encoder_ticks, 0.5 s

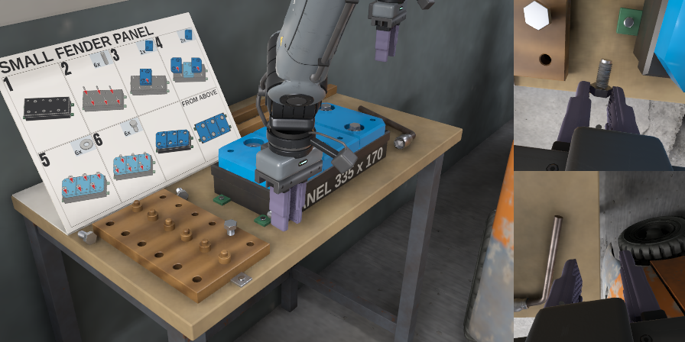R joints -13 30 -8 94 -62 -59 64, 289 -322 112, 0 0 -100, 17 -99 0, 40. L joints -37 35 -28 96 -7 -46 46, 96 274 31, 5 0 -100, -6 -100 0, 20. Torso joints 727. Base. Camera -362 831 511, 60 -64 -48, -74 -68 -1
1898,2393,1957,3113,1344,1378,2782,40,1633,2446,1724,3145,1963,1527,2566,20,727,0,0,2048

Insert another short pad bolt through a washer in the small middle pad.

1898,2392,1957,3113,1343,1377,2783,40,1521,2431,1879,3297,1787,1592,2833,0,727,0,0,2048
